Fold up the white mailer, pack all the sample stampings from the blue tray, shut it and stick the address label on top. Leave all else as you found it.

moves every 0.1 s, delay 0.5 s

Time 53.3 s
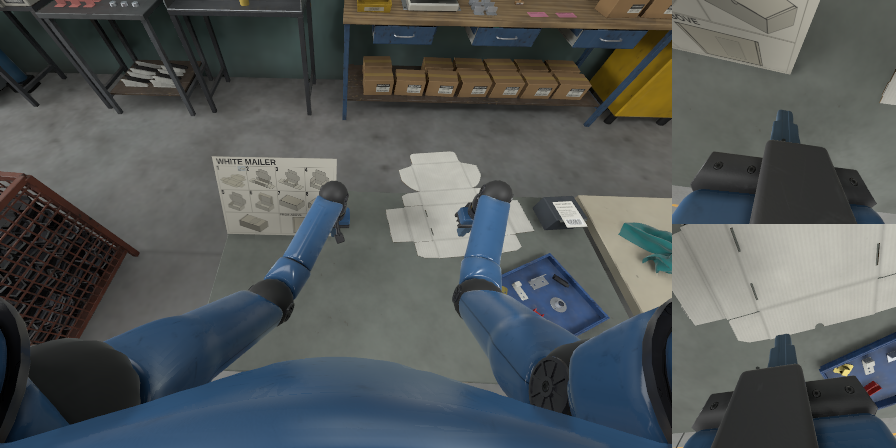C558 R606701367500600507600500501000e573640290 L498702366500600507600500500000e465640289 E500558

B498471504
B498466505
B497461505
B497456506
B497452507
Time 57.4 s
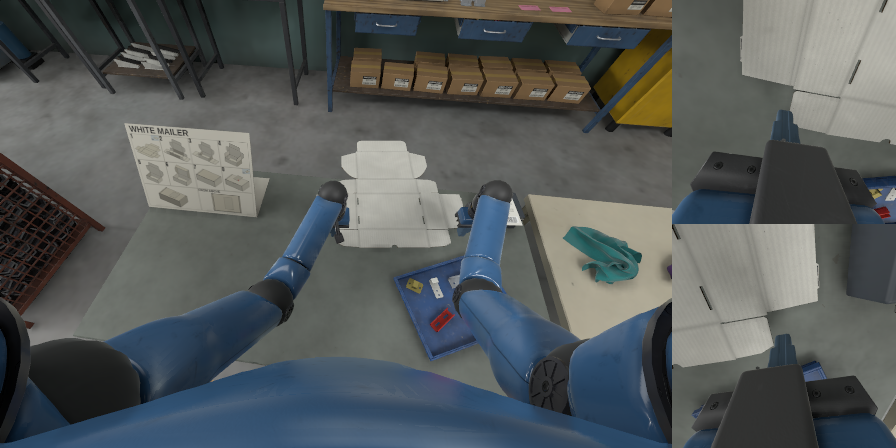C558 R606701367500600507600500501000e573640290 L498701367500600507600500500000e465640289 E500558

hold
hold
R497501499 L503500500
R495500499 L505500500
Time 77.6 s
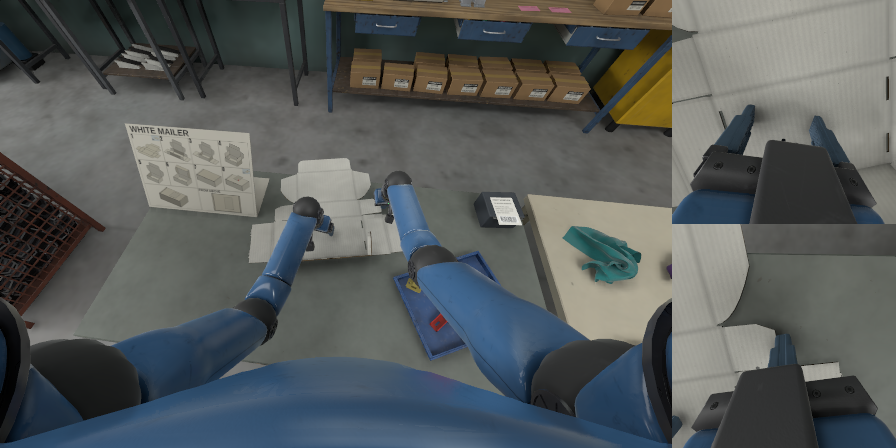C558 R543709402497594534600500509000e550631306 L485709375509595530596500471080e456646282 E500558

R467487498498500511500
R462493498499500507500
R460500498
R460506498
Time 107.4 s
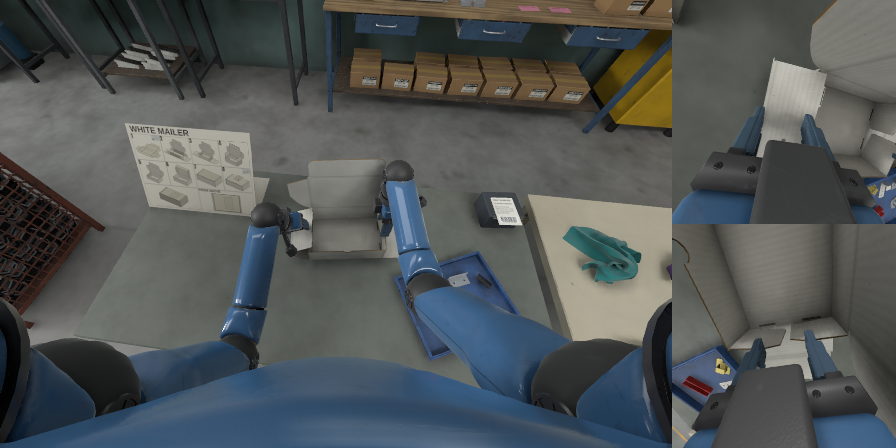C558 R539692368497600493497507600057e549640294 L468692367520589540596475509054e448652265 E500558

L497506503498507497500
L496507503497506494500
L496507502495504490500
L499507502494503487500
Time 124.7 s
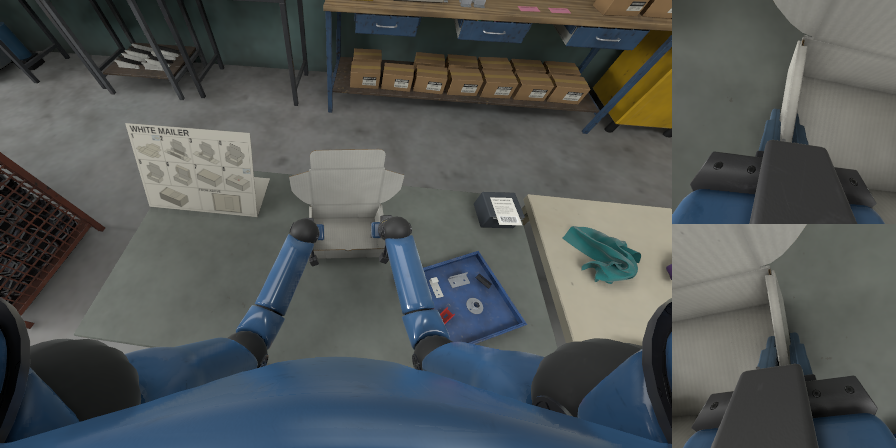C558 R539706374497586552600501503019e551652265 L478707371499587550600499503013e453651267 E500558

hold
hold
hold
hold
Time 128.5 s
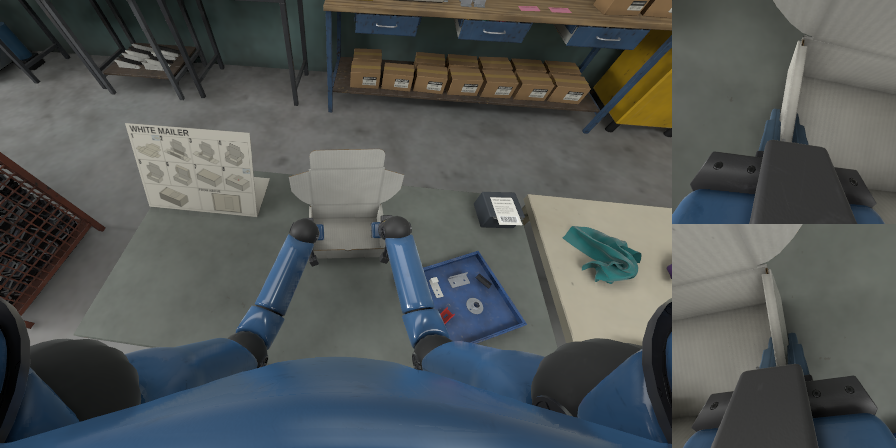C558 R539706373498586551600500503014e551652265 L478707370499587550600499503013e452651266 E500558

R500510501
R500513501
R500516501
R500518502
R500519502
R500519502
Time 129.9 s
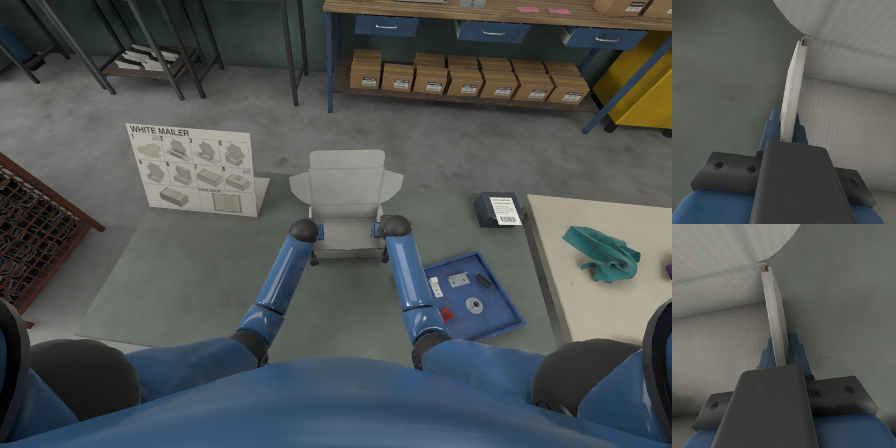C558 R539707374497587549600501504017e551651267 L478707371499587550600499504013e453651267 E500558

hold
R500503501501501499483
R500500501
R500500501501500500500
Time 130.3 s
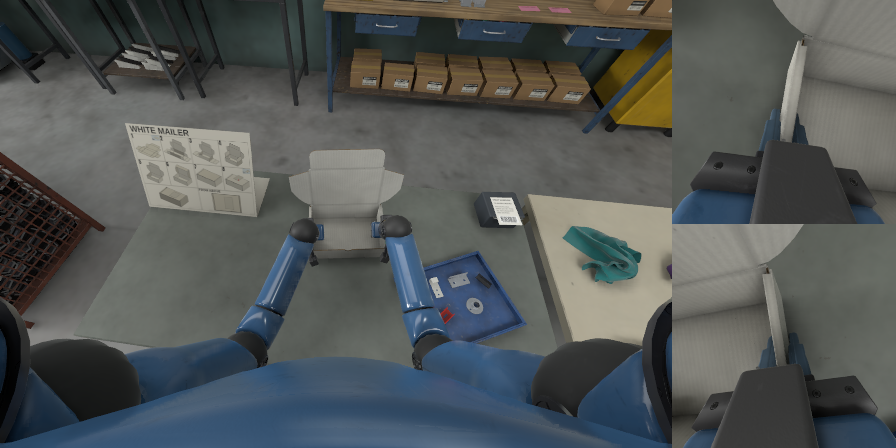C558 R539706373498586550600501504017e551652265 L478707371499587550600499503013e452651266 E500558

hold
hold
hold
R499504501
R499507501
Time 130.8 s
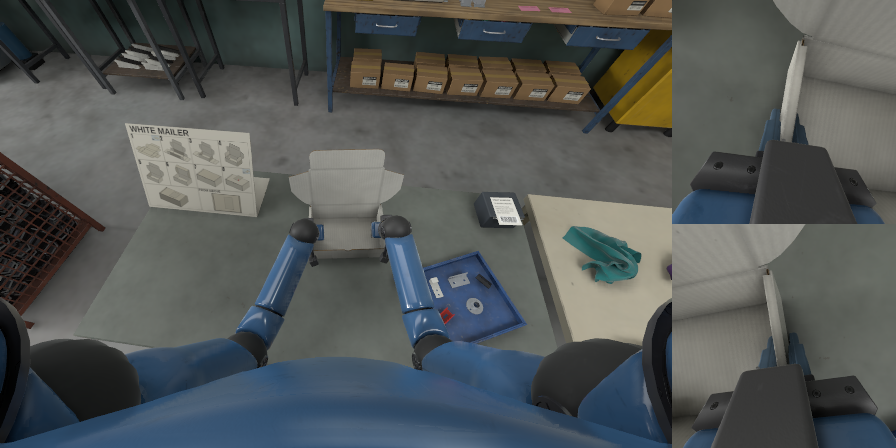C558 R539706373498586551600500503017e551652265 L478707370499587550600499503013e452651266 E500558

R499509501
R499512501
R499515501
R500518501
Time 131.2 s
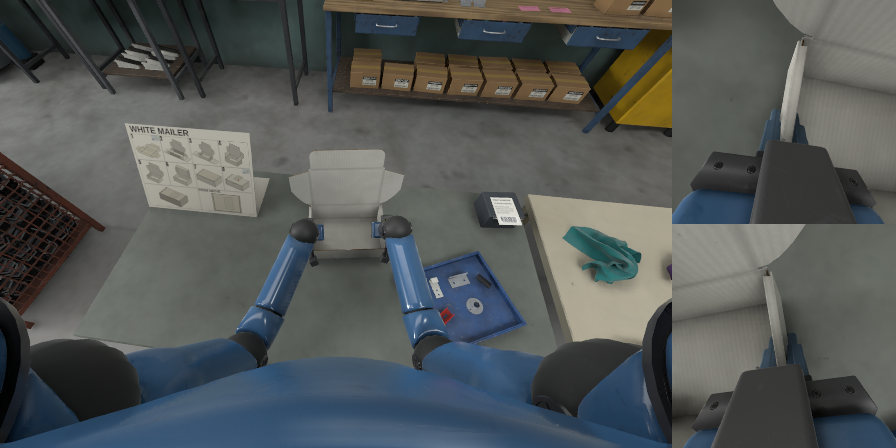C558 R539706373498586551600500503013e551652264 L478707370499587550600500503013e452651266 E500558

R500521501
R500522501
R500522500
hold
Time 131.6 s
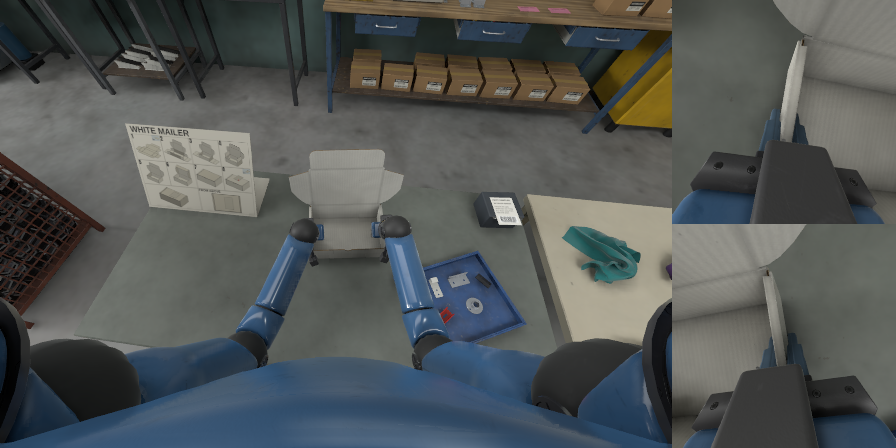C558 R539706374499586551600500503013e551652265 L478707371499587550600500503013e453651267 E500558

hold
hold
hold
hold
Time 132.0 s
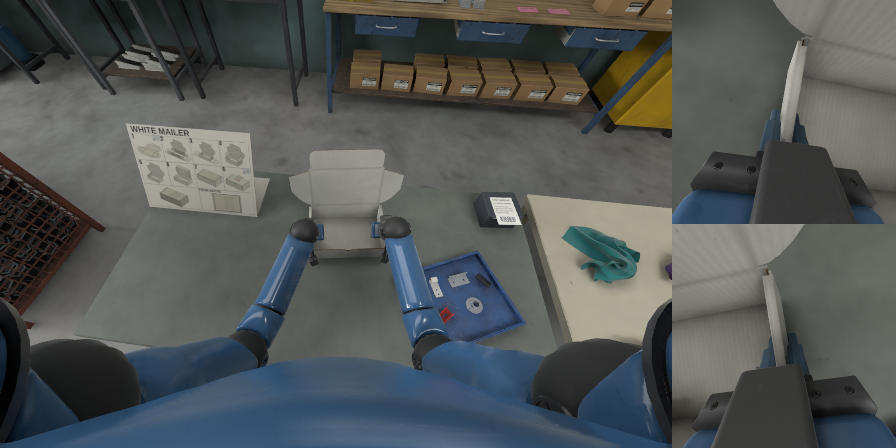C558 R539707375499585552600500503014e551652266 L478707372499587550600499504013e453651268 E500558

R500517501
R500512501
R499508501
R499504501500500500514 L500506501502500500515
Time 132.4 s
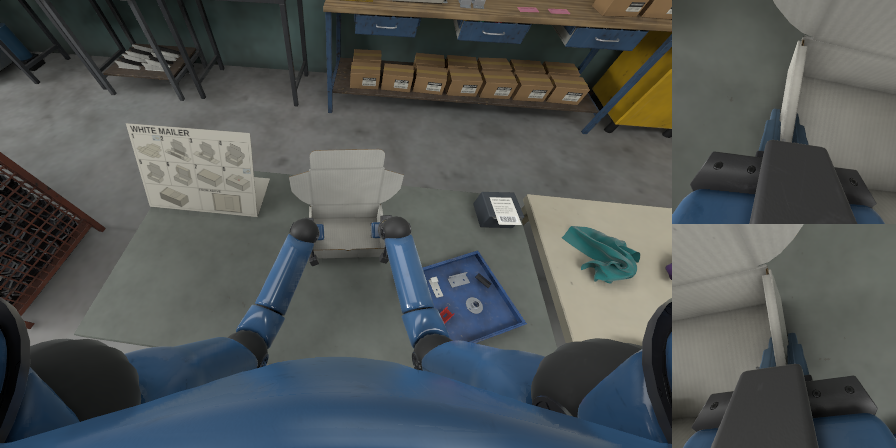C558 R539707375499586552600500503014e551652266 L478707371499587550600499504013e453651268 E500558

R499501501 L500504501
R499499501500500501517 L501502501502500500517
R499498501 L501499501
R500498501 L501498501
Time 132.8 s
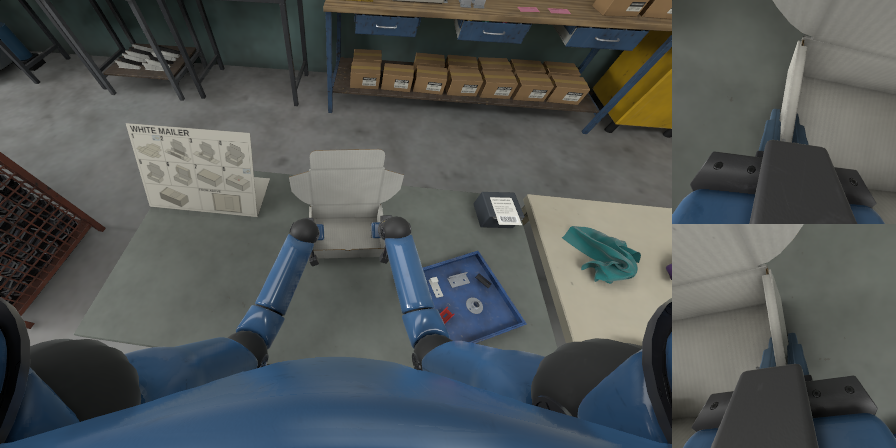C558 R539706374499586552600500503014e551652266 L478707371499587550600499503013e453651267 E500558

L501499501
hold
hold
hold
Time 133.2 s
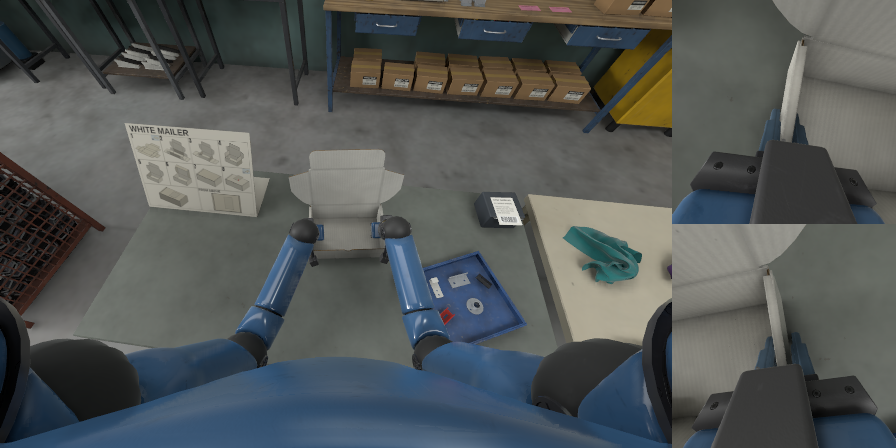C558 R539706373498586551600500503030e551652264 L478707370499587550600500503014e452651265 E500558

hold
hold
hold
L499500500
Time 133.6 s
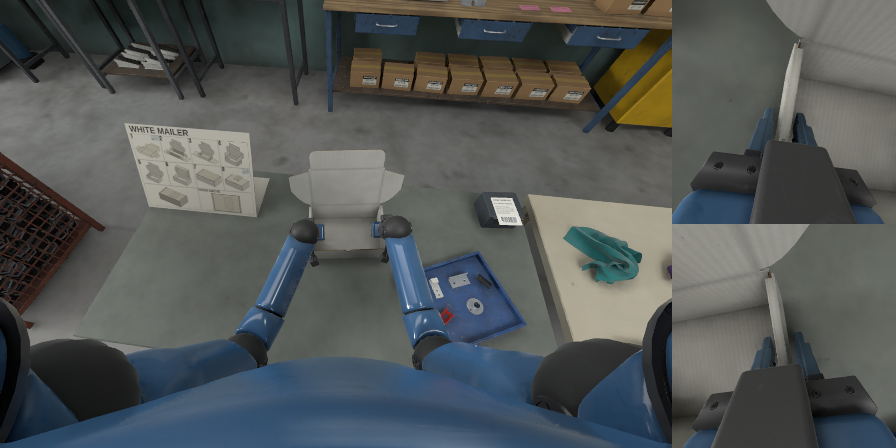C558 R539705373498586551600500503031e551652264 L478706370499586551600499503030e452651265 E500558

R500500499 L498500499
L497500499
R500499499
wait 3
R501479494500500499500 L501477496
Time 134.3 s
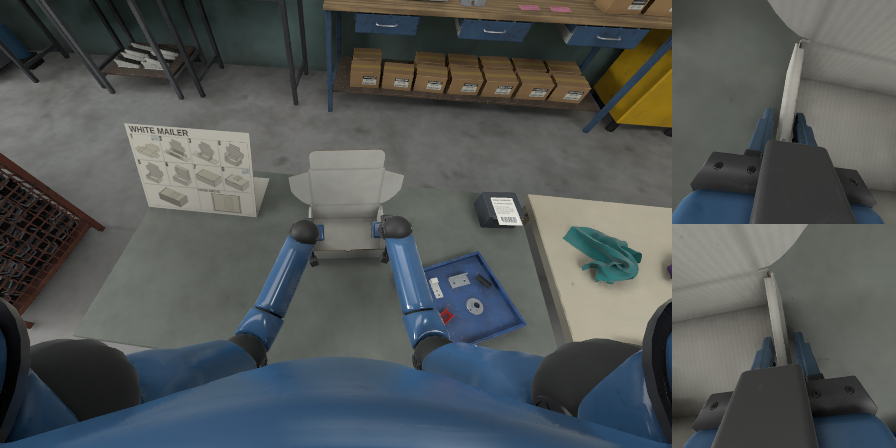C558 R539705373498586552600500503031e551652263 L478706370499586551600499503030e452651264 E500558

R501456488 L502455492
R502449484 L500448486500500501500
R503456483 L498454482
R503474489 L498472488
R501491497
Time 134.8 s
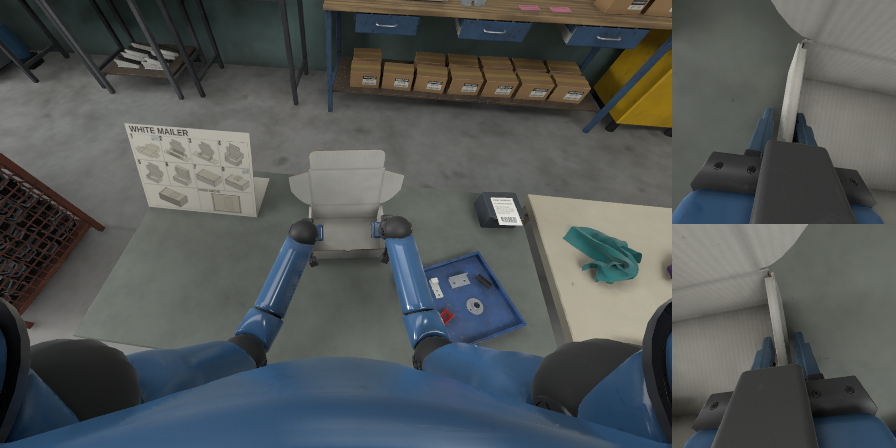C558 R539705373498586552600500503031e551652263 L477706370499586551600499503030e452651264 E500558

hold
hold
hold
hold
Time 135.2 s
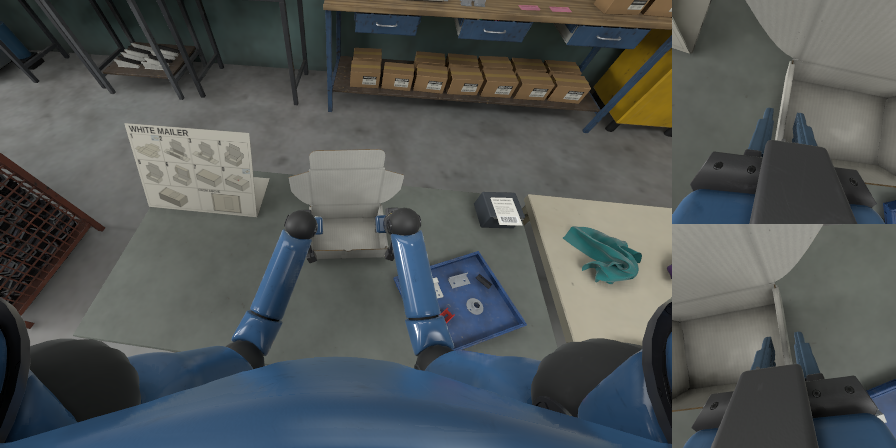C558 R540686367499586552600500503031e552652259 L477686364498586552600500503030e451652261 E500558

L500498499
R500499499 L500498499
hold
hold
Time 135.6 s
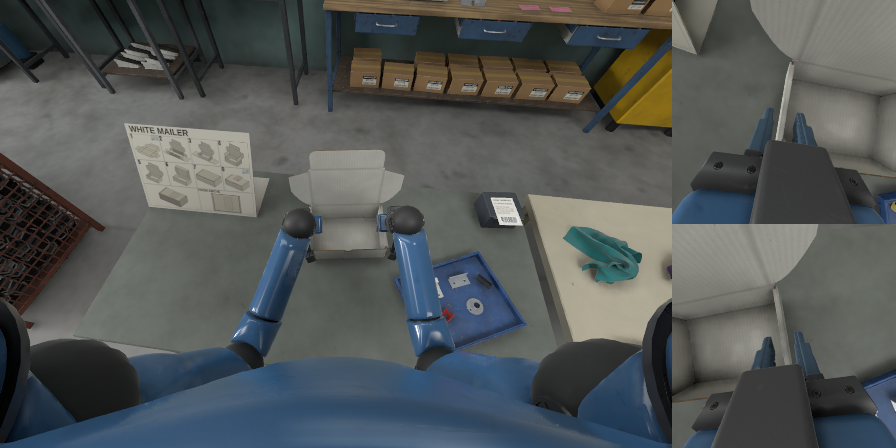C558 R540684366499586551600500503031e552652258 L477684363498586551600500503030e451652260 E500558

B500501500
B500508494
B500520484
R498499500 B500533473
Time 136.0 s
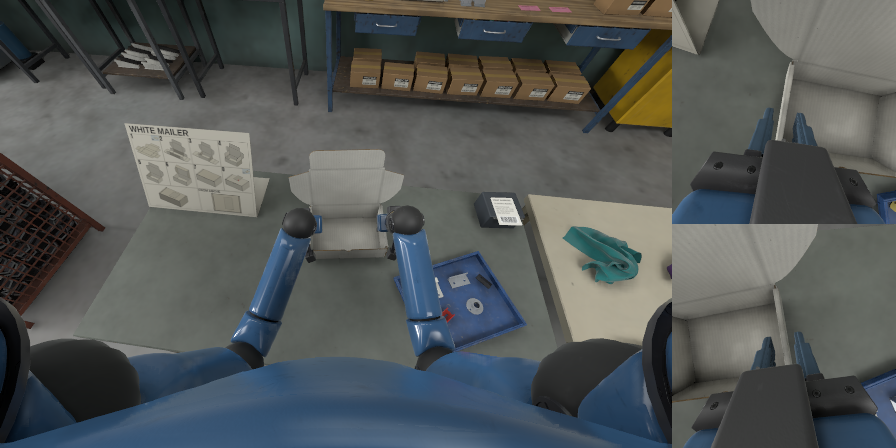C558 R540684366499586552600500503031e552653259 L477683363498586552600500503030e451652261 E500558

B501543465
B502548460
B502548460
B501543464
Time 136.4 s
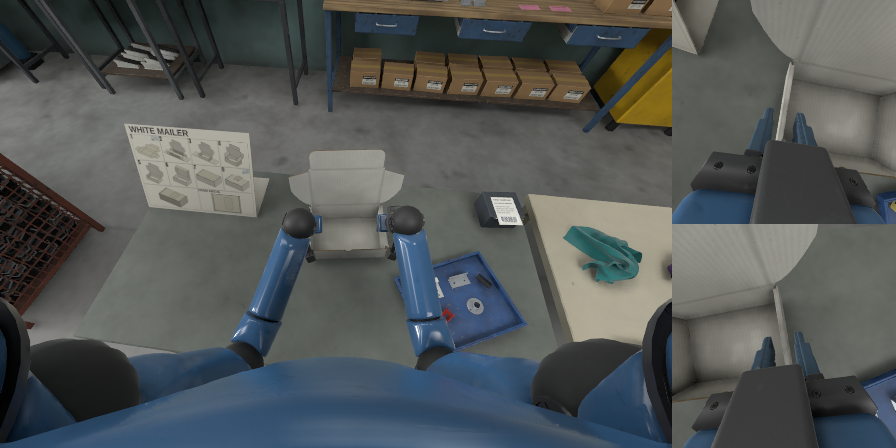C558 R539684366498586552600500503031e551653258 L477683363498586551600501503030e450652260 E500558

B501534471
B501522481
B500508492
hold
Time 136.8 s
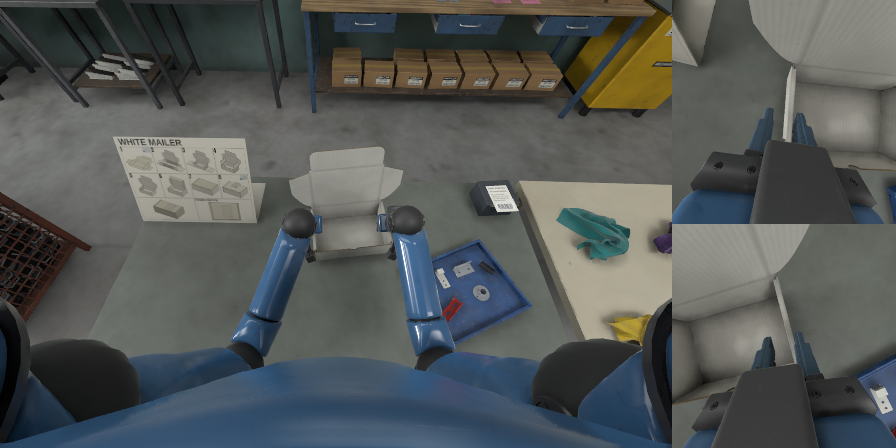C558 R540683366499586552600500503031e549653258 L477683363498586552600501503030e448652262 E500558

hold
hold
hold
hold
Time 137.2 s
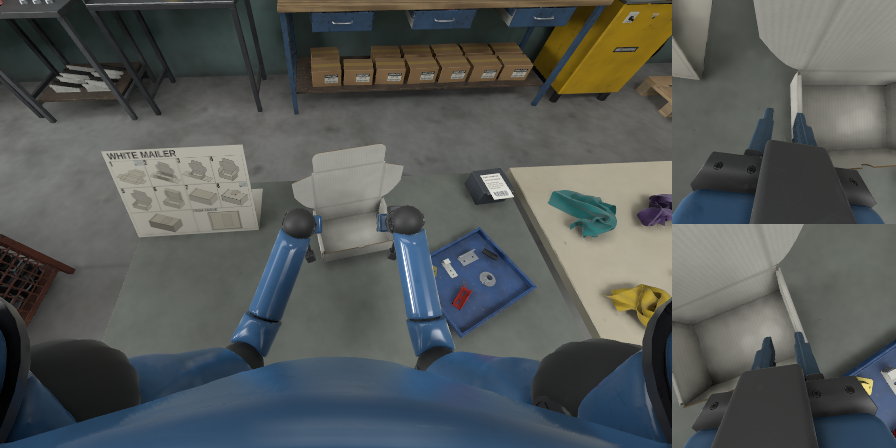C558 R541683366499586552600499503031e553653259 L478683363498586551600500503030e452652260 E500558

hold
hold
hold
R523500490496505501500 L497495502500507503505
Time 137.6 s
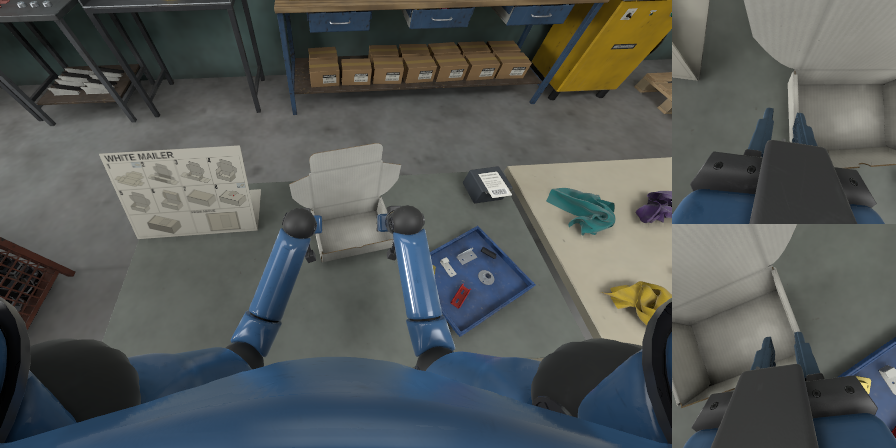C558 R539684366498586552600500503031e550653259 L477683363498586551600501503030e450652260 E500558

R544500481492509502513 L492491504500515505510
R551503478490511503500 L490489503499518506500
R550507478490511503516 L490489500499518506515
R548508479491511502500 L490488499500518506500
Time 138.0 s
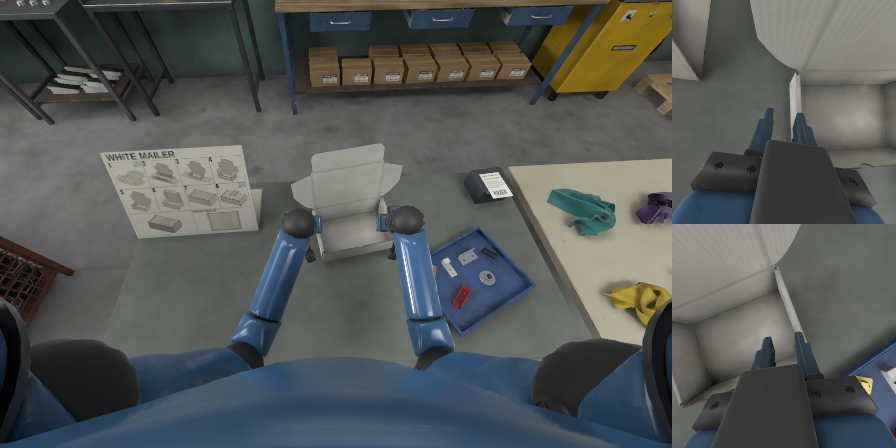C558 R540683366499586552600499503031e552652259 L477683363498586551600500503030e452652260 E500558

R547508479491510502500 L489488497500517506504
R546507480491510502500 L489487496500517506500
R544506481491510502500 L489488496499518506505
R544506481492510502500 L488489497499517506500
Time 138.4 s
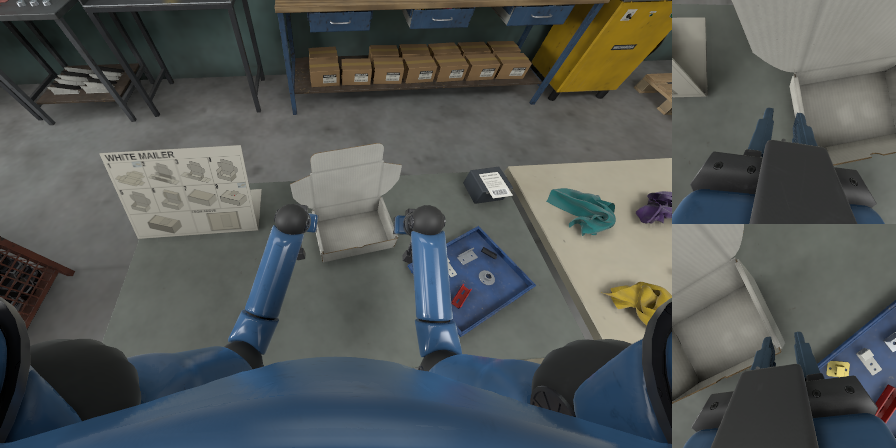C558 R555684359501590543600502492031e554653257 L474680364502586551599507485033e450652261 E500558

R544507481492509502500 L489488498500517506505
R544507481491509502500 L490488500500518506500
R544506481491510502500 L490489502499518506500
R544506481491510502500 L491490505499517507500
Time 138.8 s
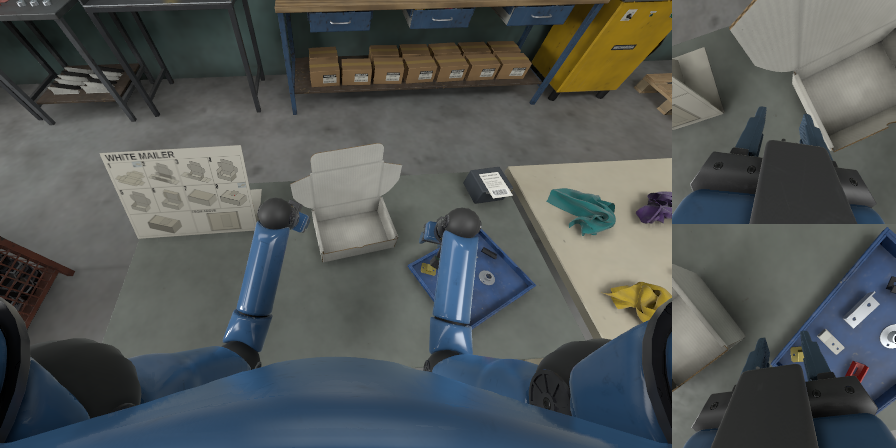C558 R576687350503595530597504477047e556653257 L470675363508587549590515460049e449652261 E500558

R543506481491510501500 L492491509500517507500
R543506481492509501500 L492492513500517506500
R540505482492508502500 L493493518499517506506
R525503489495506501500 L495495523499517506500
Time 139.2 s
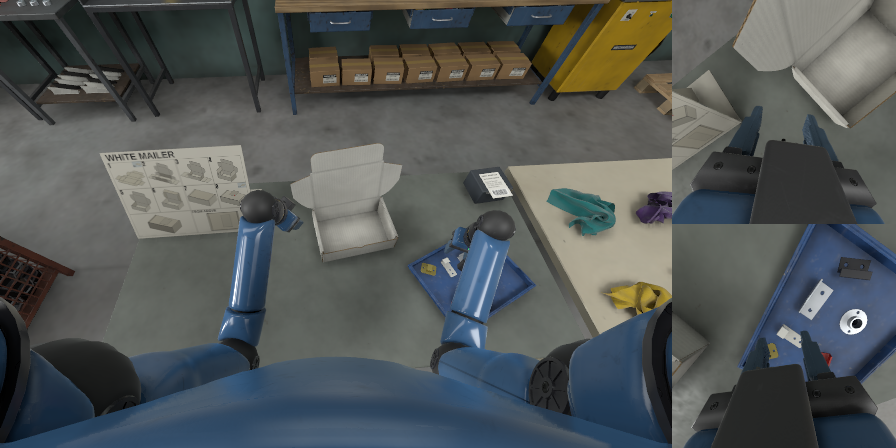C558 R595690342503598518593504463047e561652261 L465670362513588546574522437059e448652263 E500558

L496496528500517506500
R500500500 L497497529500515505500
L498498527500512504497
L499499516500507502500
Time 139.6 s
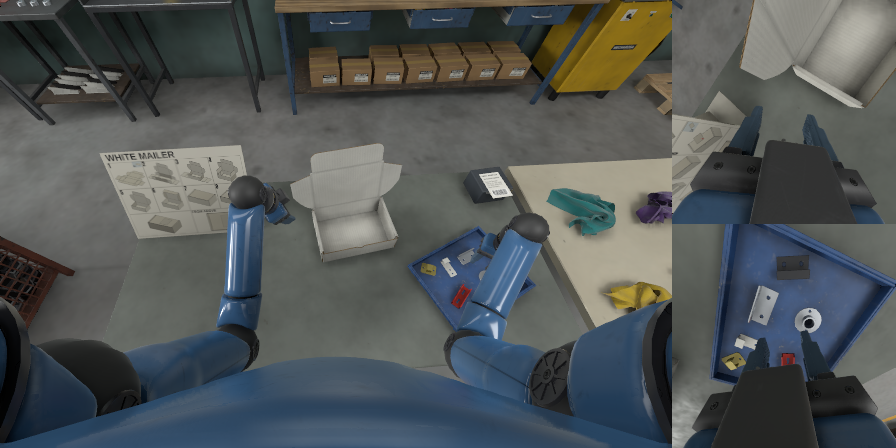C558 R614693333501600505586501449047e568650267 L461666366516589542552528420059e447650271 E500558

L500499505500502501500
hold
hold
hold
